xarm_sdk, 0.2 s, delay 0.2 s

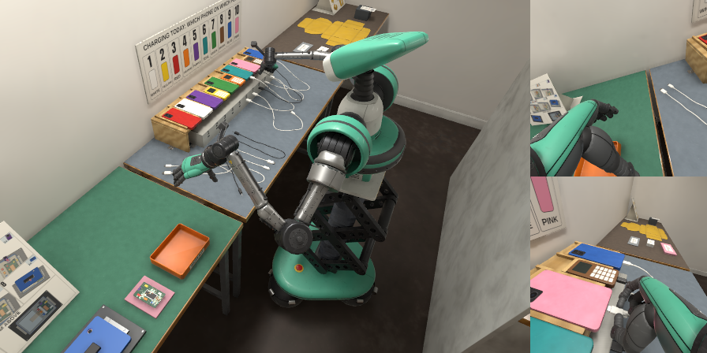R 651 -459 114, 45 -5 -89, -6 -100 2, 2, tips 16 35 106, 20 58 108, 7 45 63, -10 43 56, -22 42 51. L 435 428 204, 7 -16 -98, -91 -42 0, 96, tips 15 12 123, 21 -106 124, 4 -106 125, -13 -107 122, -28 -104 102. Base. Camera -71 1033 1014, 28 -64 -72, -89 -46 6
right.set_servo_cartesian([651.2, -458.8, 114.2, 178.5, -26.6, -2.9])
right.set_gripper_position(15)
right.move_thumb(15.5, 34.5, 105.8)
right.move_index(19.8, 57.7, 107.7)
right.move_middle(6.7, 44.7, 62.8)
right.move_ring(-9.8, 42.7, 55.6)
right.move_little(-21.7, 41.7, 51.1)
left.set_servo_cartesian([434.5, 428.2, 203.5, 179.9, -10.2, -64.9])
left.set_gripper_position(850)
left.move_thumb(15.1, 12.0, 123.1)
left.move_index(21.1, -105.7, 124.2)
left.move_middle(4.0, -106.2, 125.3)
left.move_ring(-12.5, -106.9, 121.5)
left.move_little(-28.1, -104.4, 102.2)
base.move(0.0, 0.0, 0.0)

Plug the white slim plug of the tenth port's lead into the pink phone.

right.set_servo_cartesian([655.9, -457.2, 114.5, 178.5, -26.7, -3.0])
right.set_gripper_position(0)
right.move_thumb(21.5, 50.5, 96.8)
right.move_index(21.5, 41.9, 96.2)
right.move_middle(6.7, 44.7, 62.7)
right.move_ring(-9.9, 42.9, 55.2)
right.move_little(-21.1, 40.8, 51.8)
left.set_servo_cartesian([435.8, 428.4, 202.8, 179.9, -10.2, -64.9])
base.move(0.2, 0.0, 0.0)
